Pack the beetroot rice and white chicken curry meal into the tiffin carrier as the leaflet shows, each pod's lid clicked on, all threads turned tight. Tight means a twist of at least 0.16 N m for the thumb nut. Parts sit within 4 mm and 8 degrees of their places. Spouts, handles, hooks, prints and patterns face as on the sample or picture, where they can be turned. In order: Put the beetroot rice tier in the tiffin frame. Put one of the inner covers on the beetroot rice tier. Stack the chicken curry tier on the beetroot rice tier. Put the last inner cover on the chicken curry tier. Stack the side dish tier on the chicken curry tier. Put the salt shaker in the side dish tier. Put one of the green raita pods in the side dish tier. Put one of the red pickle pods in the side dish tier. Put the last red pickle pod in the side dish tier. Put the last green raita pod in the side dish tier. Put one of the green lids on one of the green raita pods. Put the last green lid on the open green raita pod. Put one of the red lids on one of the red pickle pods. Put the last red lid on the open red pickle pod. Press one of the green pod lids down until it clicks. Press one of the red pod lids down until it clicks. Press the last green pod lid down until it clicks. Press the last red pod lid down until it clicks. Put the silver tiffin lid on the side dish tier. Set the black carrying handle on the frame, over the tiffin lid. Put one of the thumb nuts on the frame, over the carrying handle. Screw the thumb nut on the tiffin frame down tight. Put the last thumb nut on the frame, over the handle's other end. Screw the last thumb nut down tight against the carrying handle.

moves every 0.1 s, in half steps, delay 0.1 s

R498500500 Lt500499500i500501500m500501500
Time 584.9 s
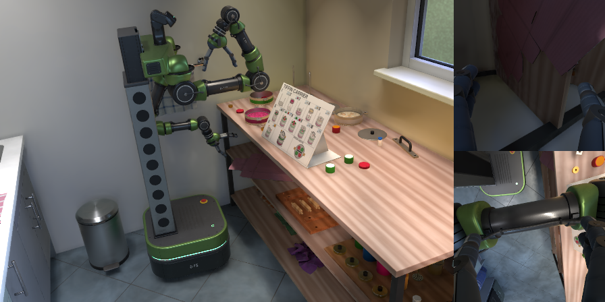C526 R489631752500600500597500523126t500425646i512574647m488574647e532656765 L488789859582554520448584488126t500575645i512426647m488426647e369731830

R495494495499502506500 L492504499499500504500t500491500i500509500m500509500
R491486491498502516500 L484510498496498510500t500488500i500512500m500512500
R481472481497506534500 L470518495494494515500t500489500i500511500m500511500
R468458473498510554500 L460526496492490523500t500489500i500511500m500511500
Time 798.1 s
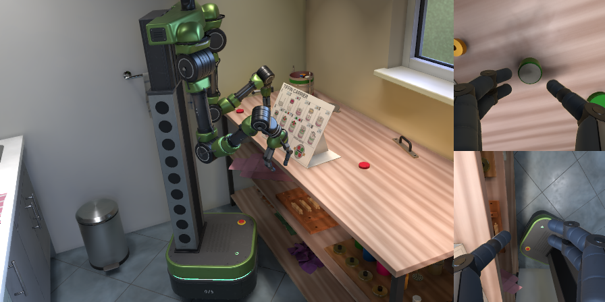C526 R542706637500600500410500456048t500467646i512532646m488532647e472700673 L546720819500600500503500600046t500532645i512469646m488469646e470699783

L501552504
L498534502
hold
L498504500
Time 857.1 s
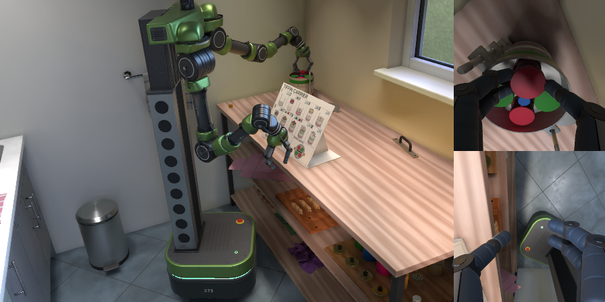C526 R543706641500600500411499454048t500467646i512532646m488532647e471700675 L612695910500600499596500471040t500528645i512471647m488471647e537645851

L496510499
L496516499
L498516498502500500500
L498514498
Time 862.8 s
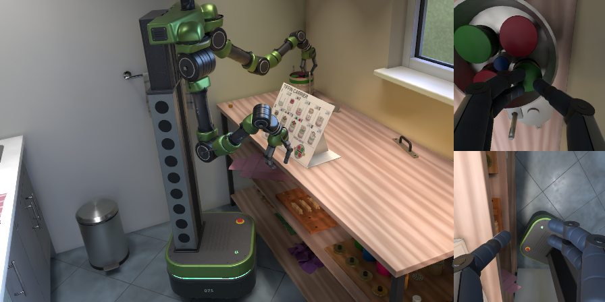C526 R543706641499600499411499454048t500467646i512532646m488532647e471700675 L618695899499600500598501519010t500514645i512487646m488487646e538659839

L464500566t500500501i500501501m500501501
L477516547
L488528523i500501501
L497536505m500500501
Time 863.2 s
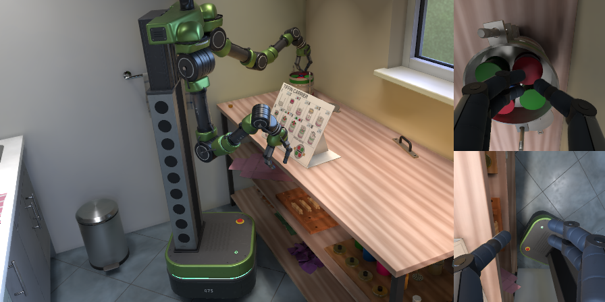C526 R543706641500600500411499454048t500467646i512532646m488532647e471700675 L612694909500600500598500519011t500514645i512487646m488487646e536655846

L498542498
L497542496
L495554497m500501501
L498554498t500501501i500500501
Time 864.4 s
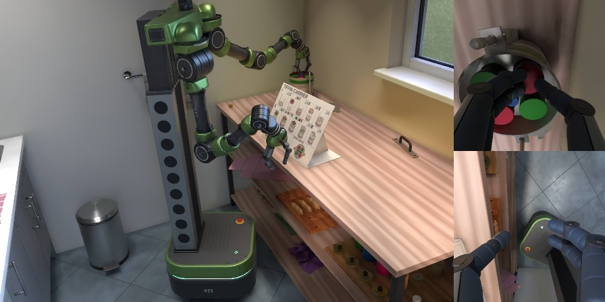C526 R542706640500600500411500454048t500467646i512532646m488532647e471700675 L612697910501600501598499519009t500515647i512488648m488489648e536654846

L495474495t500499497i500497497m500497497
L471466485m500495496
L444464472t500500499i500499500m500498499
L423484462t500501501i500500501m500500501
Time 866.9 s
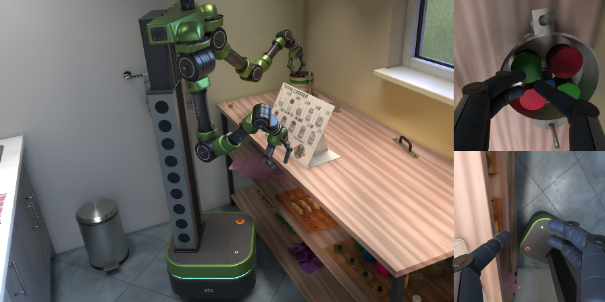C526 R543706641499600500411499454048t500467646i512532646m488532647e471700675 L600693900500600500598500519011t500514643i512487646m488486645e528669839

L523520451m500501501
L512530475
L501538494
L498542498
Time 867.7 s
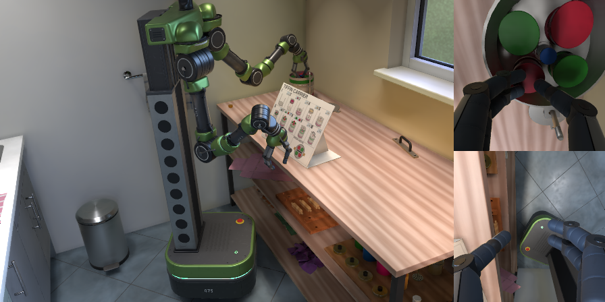C526 R542706640500600500411500454048t500467646i512532646m488532647e471700675 L605697890501600502598498519011t500515645i512487646m488487646e528673833

Lt500498502i500500503m500500503
Lt500498502
Li500500503m500501504
L498550500
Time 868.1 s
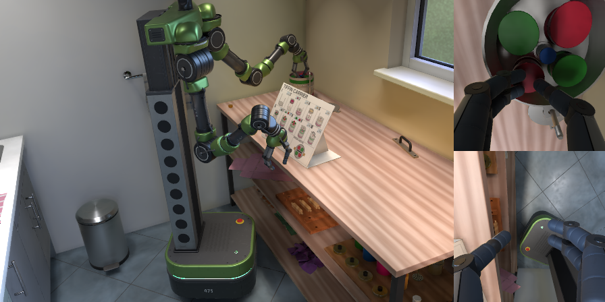C526 R542706640500600500411500454048t500467646i512532646m488532647e471700675 L605697890502600502598498519010t500514646i512487647m488487647e528673833

L498532500
L498510500t500500497i500499498m500499498
L498492500t500499495i500497496m500497496
L500474500t500499494i500494497m500492497
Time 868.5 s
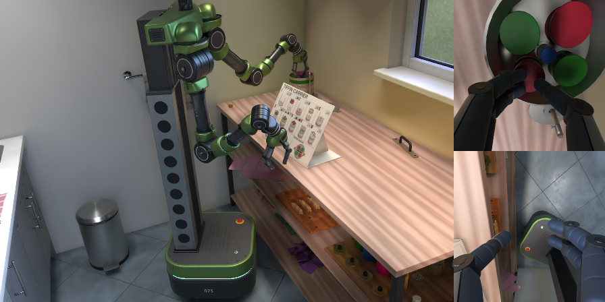C526 R542706640500600500411500454048t500467646i512532646m488532647e471700675 L605697890501600501598499519009t500515647i512488648m488488648e529673833

L510452508t500499496i500496498m500495497
L517444513t500500501i500500501m500500501
L519456517500498498500t500501504m500503502
L517476513i500503502
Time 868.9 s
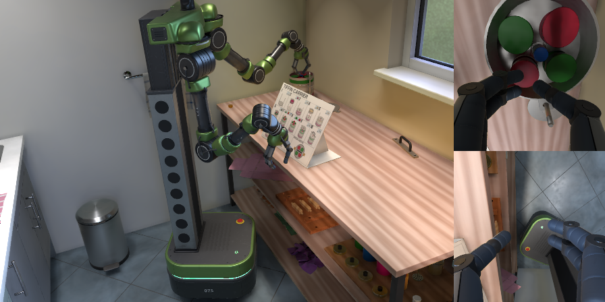C526 R543706641499600500411499454048t500467646i512532646m488532647e471700675 L607691892500600500598500519012t500513642i512484645m488483644e531670835

L510490508m500503501
hold
Lm500501500
hold
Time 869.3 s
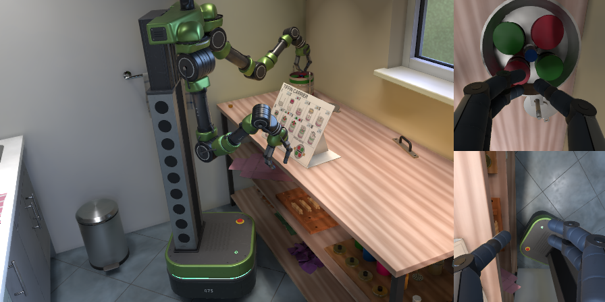C526 R543706641499600500411499454048t500467646i512532646m488532647e471700675 L610689894500600500598500520011t500514645i512487647m488487647e533666837

hold
L493496483500504500500
L487494466500506500500
L479492433500512500500
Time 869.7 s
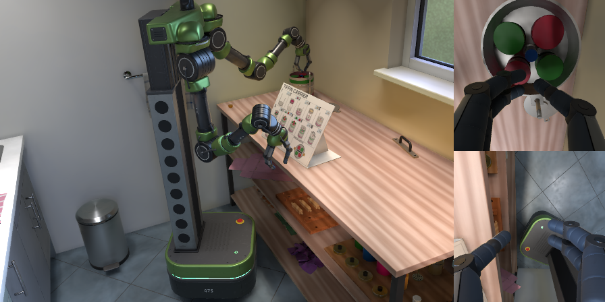C526 R543706641500600500411499454048t500467646i512532646m488532647e471700675 L609688893500600500598500520010t500514645i512487647m488487647e533667837

L476490405500514500500
L483490381500518500500
L498494372500520500500
L523504373498522500500
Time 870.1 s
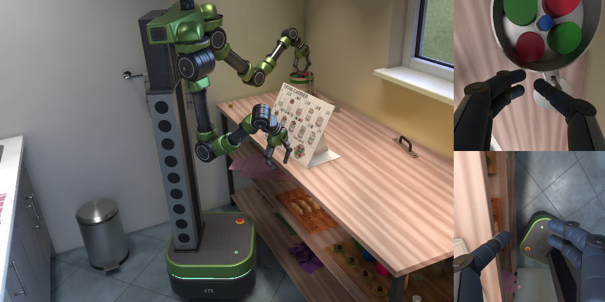C526 R543706641500600500411499454048t500467646i512532646m488532647e471700675 L606687879501600500599499511010t500514645i512487647m488487647e530674829

L549514383498522500500
L573530402498520502500
L591544421500520500500
L597562445500520500500
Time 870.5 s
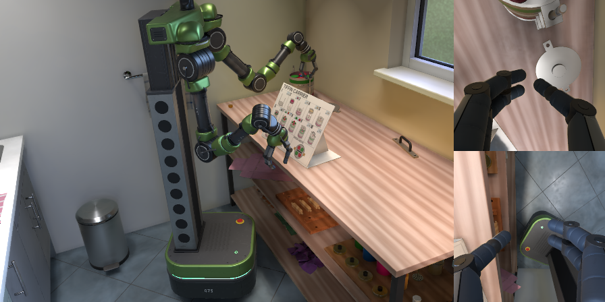C526 R543706641500600500411499454048t500467646i512532646m488532647e471700675 L613689858500600500600500498010t500514645i512487647m488487647e532677820

L596576461500522498500
L581594474500522498500
L564602484500520498500
L541594492500516498500
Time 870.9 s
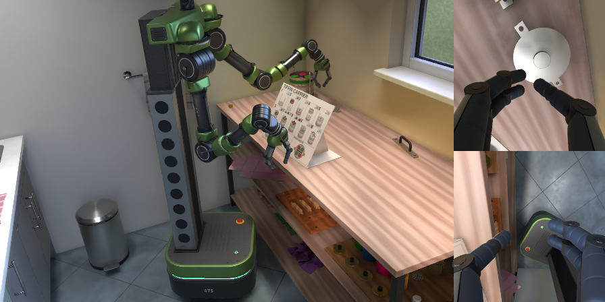C526 R543706641500600500411499454048t500467646i512532646m488532647e471700675 L631703849499600500599501485010t500514645i512487647m488487647e539673817

L522574498500512498500
L508544500
hold
hold
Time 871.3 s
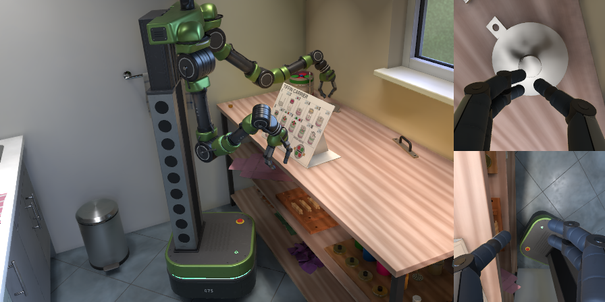C526 R543706641500600500411499454048t500467646i512532646m488532647e471700675 L636717848499600499597501477010t500514645i512487647m488487647e541671817

hold
hold
L498508498t500508500i500491500m500491500
L498518498t500517500i500483500m500483500
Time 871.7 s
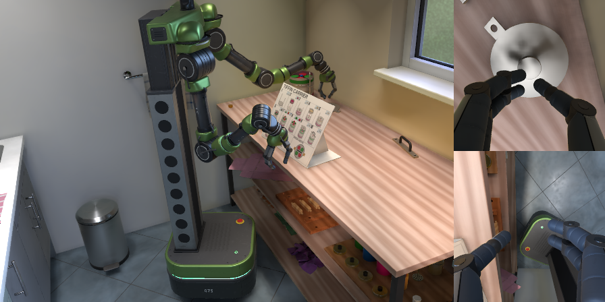C526 R543706641500600500411499454048t500467646i512532646m488532647e471700675 L637718848500600500597500477011t500515645i512487647m488487647e541671817

L500530498t500519500i500480500m500480500
L500536500m500486500
L500544500t500507500
L500548500
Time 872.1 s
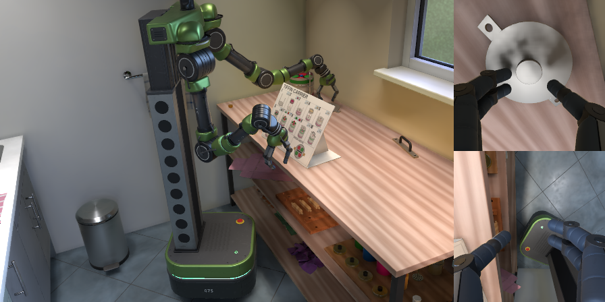C526 R543706641500600500411499454048t500467646i512532646m488532647e471700675 L637723848500600499597500477049t500533646i512468647m488468647e541671817

L498542498
L498532498
L498516498
L498506498
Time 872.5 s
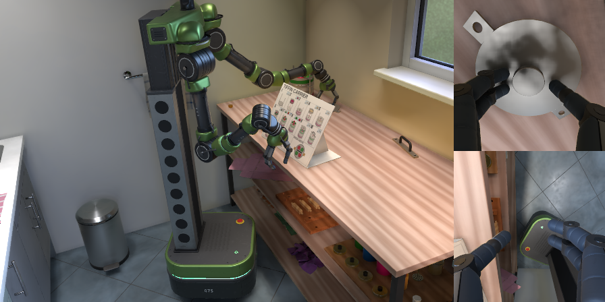C526 R543706641500600500411499454048t500467646i512532646m488532647e471700675 L637731848500600500597500477052t500535646i512466647m488466647e541671817

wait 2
Lt500495500i500505500m500505500
L498500498500498500500
Lt500495500m500505500
Lt500495500i500505500m500505500
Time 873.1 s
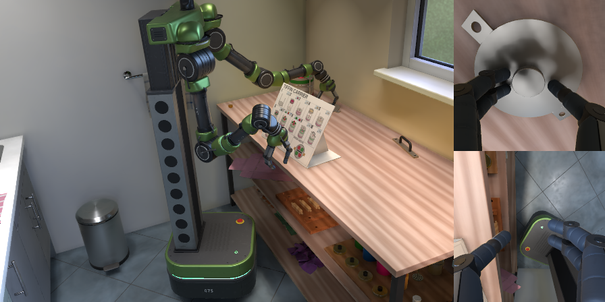C526 R543706641500600500411499454048t500467646i512532646m488532647e471700675 L637731848500600500597500477046t500532646i512468647m488469647e541671817

Lt500495500i500505500m500505500
Lt500495500i500505500m500505500
Lt500495500i500501500m500501500
Lt500496499i500503499m500503499
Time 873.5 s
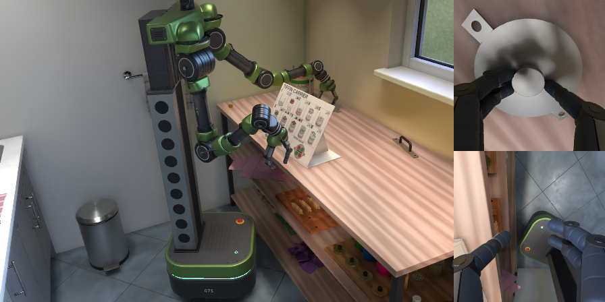C526 R543706641500600500411499454048t500467646i512532646m488532647e471700675 L637731848500600500597500477037t500527646i512473647m488473647e541671816

Lt500488496i500509497m500509497
L498496500t500481493i500516495m500516495
L498476500t500479492i500517495m500518495
L498450500i500517495
L498432500
L498430498
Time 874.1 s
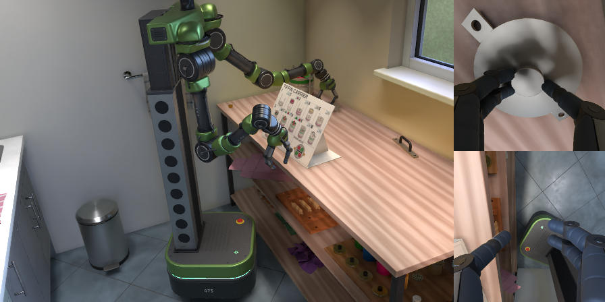C526 R543706641499600500411499454048t500467646i512532646m488532647e471700675 L637728848500600500597500477034t500525645i512473646m488474646e541671816

L498450498500502500500
hold
hold
hold
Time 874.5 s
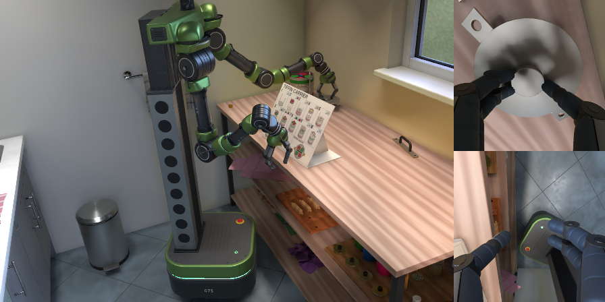C526 R543706641500600500411499454048t500467646i512532646m488532647e471700675 L637719848500600500597500477034t500525645i512473646m488474646e541671817

hold
L498494498
R498490498e502490500 L498486498e502488500
R498472498e502474500 L498470498e502472500
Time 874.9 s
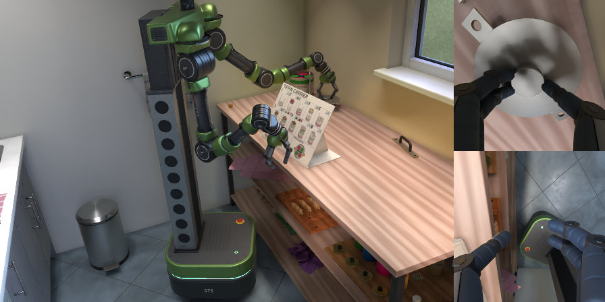C526 R543706641499600500411499454048t500467646i512532646m488532647e471700675 L637719848500600500597500477034t500525645i512473646m488474646e541671817

R498454498e504458497 L498452498e502456500
R498444500e506450497 L498442498e502450500
R498442500e506450497 L498440498e502448500
R498450498e502450500 L498448498e502450500
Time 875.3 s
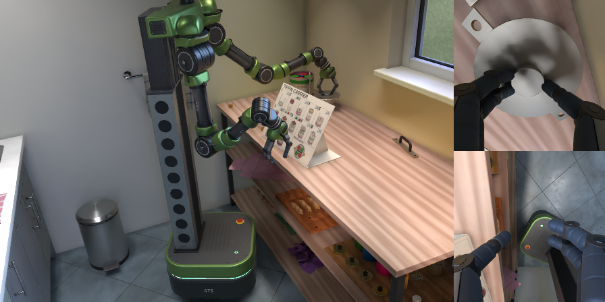C526 R543698641500600500411499454048t500467646i512532646m488532647e471694675 L637711848500600500597500477034t500525645i512473646m488474646e541665817

R498466498e496456503 L498462500e500456500
hold
hold
L498498498
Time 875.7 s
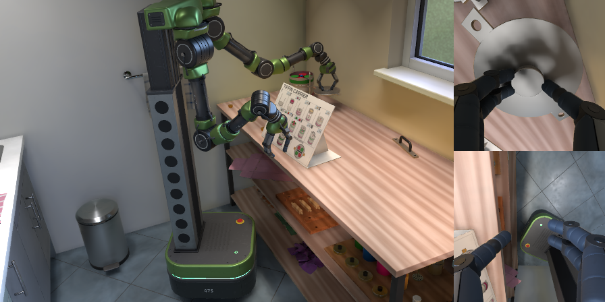C526 R543693641500600500411499454048t500467646i512532646m488532647e471687675 L637705848500600500597500477034t500525645i512473646m488474646e541657817

hold
hold
hold
L498476500
L496452503
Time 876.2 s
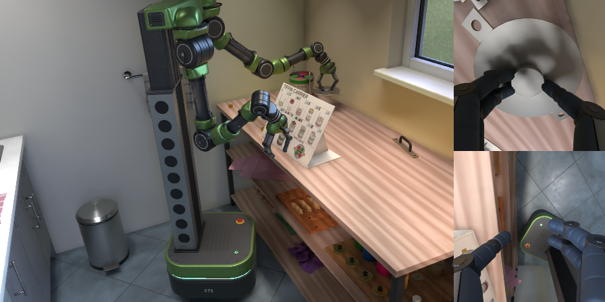C526 R543693641499600500411499454048t500467646i512532646m488532647e471687675 L637705848500600500597500477034t500525645i512473646m488474646e541657817

L495416507500502498500
L492392514500504500500
L489376527500506500500
L484372542500506500500
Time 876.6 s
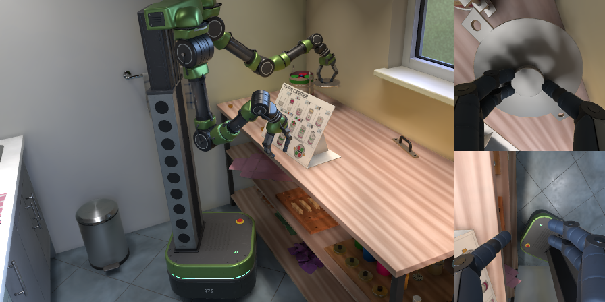C526 R543693641500600500411499454048t500467646i512532646m488532647e471687675 L636691850500600500597500475034t500525645i512473646m488474646e543656818

L477382561500506500500
L472396579
L468420598500504500500
L462444611500506500500
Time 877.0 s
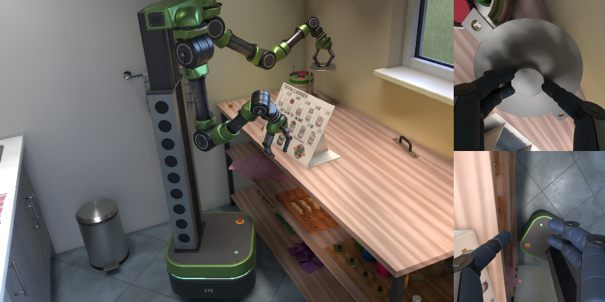C526 R543693641500600500411499454048t500467646i512532646m488532647e471687675 L633671862500600500596500472034t500525645i512473646m488474646e546648825

L460470620500506500500
L459492624500506500500
L459514624
L458532622502504500500
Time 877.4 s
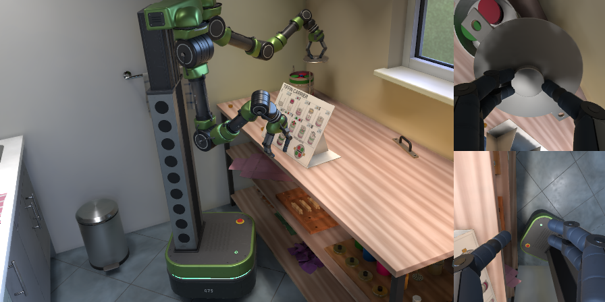C526 R543692641500600500411499454048t500467646i512532646m488532647e471687675 L626666884500600499595500469034t500525645i512473646m488474646e545639837

L461548613502504500500
L464558601502506500500
L474556574
L481546548
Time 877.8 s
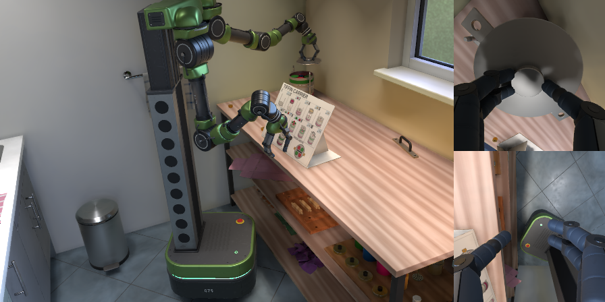C526 R543692641500600500411499454048t500467646i512532646m488532647e471687675 L620676904500600500594500466034t500525645i512473646m488474646e542629848

L490526522
hold
hold
hold
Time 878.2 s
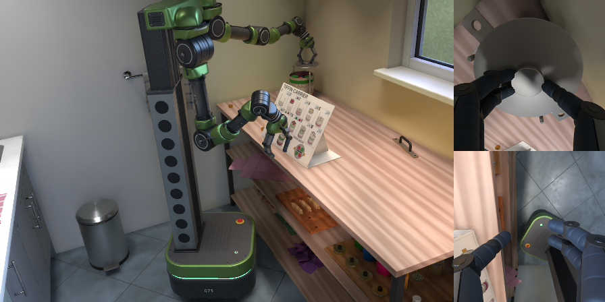C526 R543693641500600500411499454048t500467646i512532646m488532647e471687675 L618681909500600500594500465034t500525645i512473646m488474646e541622852

hold
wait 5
L486496489
L475498476498500500500
L456502464t500481494i500518495m500518494
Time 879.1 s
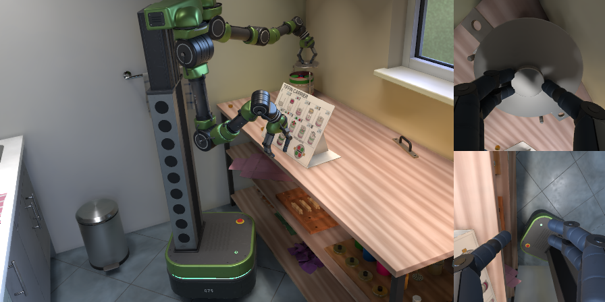C526 R543692641500600500411499454048t500467646i512532646m488532647e471687675 L618681908500600500594500465034t500525645i512473646m488474646e541624852

L449502455498500502500
L452506460498500502500
L468508470498500502500
L483514485
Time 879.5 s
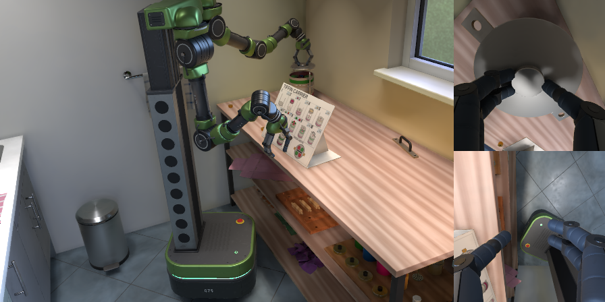C526 R543692641499600500411499454048t500467646i512532646m488532647e471687675 L610682902499600499594500465034t500525645i512474646m488475646e535641847

L493522493
L498528498
L498534498
L497536496
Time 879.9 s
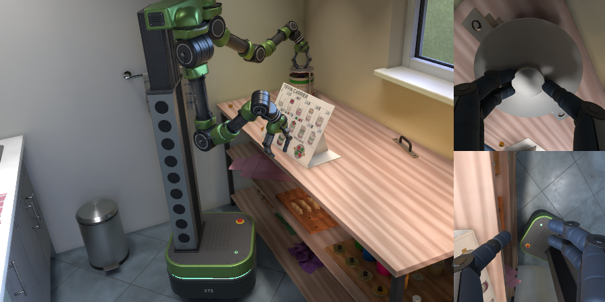C526 R543692641499600500411499454048t500467646i512532646m488532647e471687675 L609686900499600499594501465034t500525645i512474646m488475646e534644845

L497534496
L497524496
L498514498
hold
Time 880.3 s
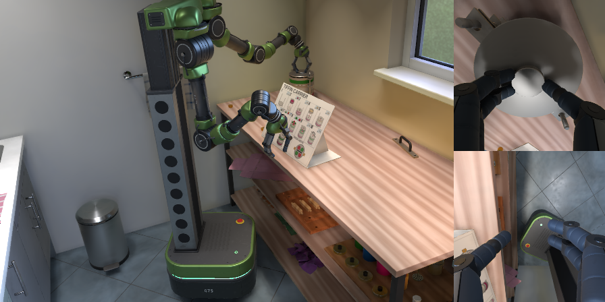C526 R543692641500600500411499454048t500467646i512532646m488532647e471687675 L608692900498600499594501465034t500525645i512474646m488475646e533645845

L498500498
hold
hold
hold
hold
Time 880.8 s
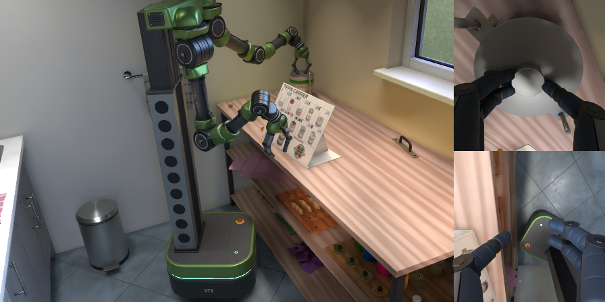C526 R543692641500600500411499454048t500467646i512532646m488532647e471687675 L608693900499600499594501465034t500525645i512474646m488475646e533645844

L498498498
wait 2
Lt500490497i500509498m500509498
L498498498500498500500t500499500i500501500m500501500
Lt500502500i500499500m500499500
L498496498t500502500i500497500m500497500
L498482498t500503500i500496500m500496500
L497464496t500505500i500495500m500495500
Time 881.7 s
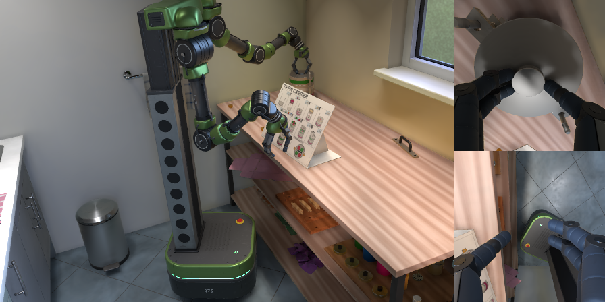C526 R543692641500600500411499454048t500467646i512532646m488532647e471687675 L608693900499600499594501466038t500528645i512472646m488473647e533646844

L495442483500498498500i500497500
L489432465501492496500m500498500
L479434433503484493500
L469442404502478491500
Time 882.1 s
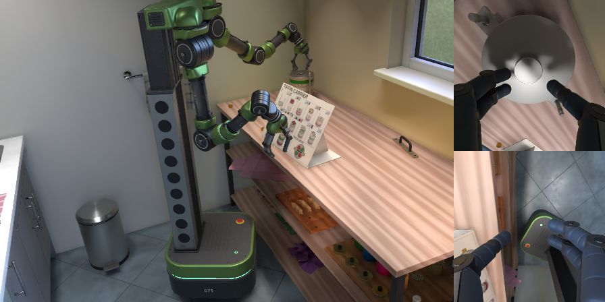C526 R543692641499600500411499454048t500467646i512532646m488532647e471687675 L608685898500600499595500468047t500532645i512468646m488468647e532647843

L463454381502476491500
L461464371504476489500
L462474367504476489500
L462480367504474491500
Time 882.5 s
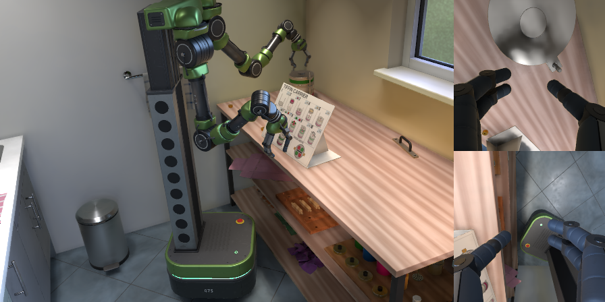C526 R543692641499600500411499454048t500467646i512532646m488532647e471687675 L603676879506600502598494481047t500533645i512468646m488468647e526663830

L460486367504474491500
L460492365504474491500
L460500365504474491500
L463508369504476491500
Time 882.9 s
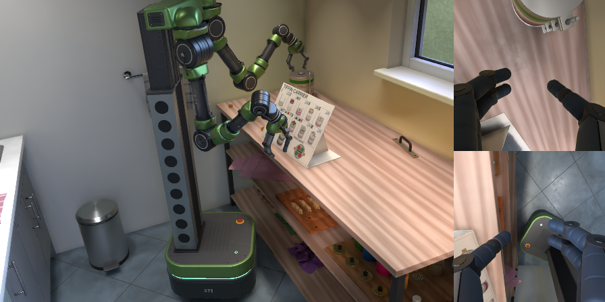C526 R543692641499600500411499454048t500467646i512532646m488532647e471687675 L596674855512599507599488497047t500533645i512468646m488468647e517675814

L466522388505478493500
L473532414505482493500
L484526448
L492514477
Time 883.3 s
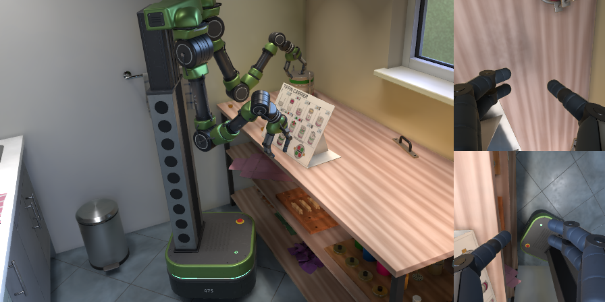C526 R543693641499600500411499454048t500467646i512532646m488532647e471687675 L591677835516598512598483510047t500533645i512468646m488468647e505682800

L497504494500498500500
hold
hold
L498498500
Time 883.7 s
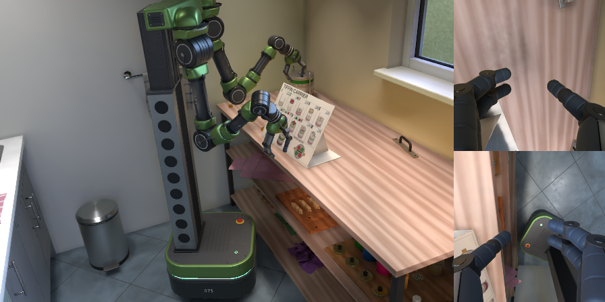C526 R543693641500600500411499454048t500467646i512532646m488532647e471687675 L590679832516598513598482512047t500533645i512468646m488468647e503683798

B502497500
B504491500
B508484500
B511477500
